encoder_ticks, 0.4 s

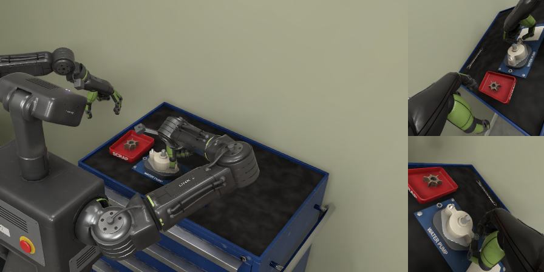R joints 109 29 -113 106 68 -55 67, 512 -48 1017, -1 -1 -100, 94 35 -1, 7, tips 18 31 106, 18 63 108, 7 43 71, -9 40 62, -22 39 56. L joints 116 62 -106 109 95 -57 16, 493 227 1104, 0 -1 -100, -85 53 -1, 73, tips 15 -3 124, 24 -90 125, 7 -91 125, -10 -40 66, -22 -39 60. Torso joints 449. Base. Camera -595 -804 2111, 69 41 -59, 55 -84 6
3292,2382,767,3259,2821,1425,2813,7,18,31,106,18,63,108,7,43,71,-9,40,62,-22,39,56,3371,2756,847,3284,3128,1397,2226,73,15,-3,124,24,-90,125,7,-91,125,-10,-40,66,-22,-39,60,449,0,0,2048

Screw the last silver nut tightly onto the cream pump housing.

3232,2438,821,3161,3133,1563,2149,0,17,36,106,18,58,108,7,43,75,-10,40,66,-21,39,60,3372,2756,847,3283,3128,1396,2226,72,15,-2,124,24,-90,126,7,-91,125,-10,-40,66,-21,-39,59,449,0,0,2048
